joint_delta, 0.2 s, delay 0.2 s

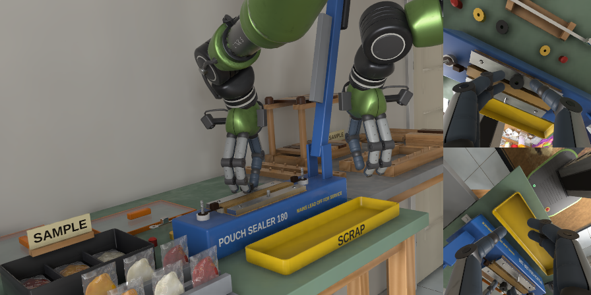R joints -30 -23 104 -38 -64 -108, 333 -146 102, 0 0 -100, -87 49 0, 35, tips 0 -27 146, 12 25 146, -12 25 146. L joints -24 9 70 29 -58 123, 489 4 84, -3 9 -100, 34 -93 -9, 41, tips 0 30 145, 12 -28 146, -12 -28 146. Torso joints 830. Base. Camera -113 570 292, 75 -64 -17, -66 -75 -9

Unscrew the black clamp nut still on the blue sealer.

R500500500500500500499t500500500i500500500 L492465552490462484501t500499500i500500500m500500500 B500500500
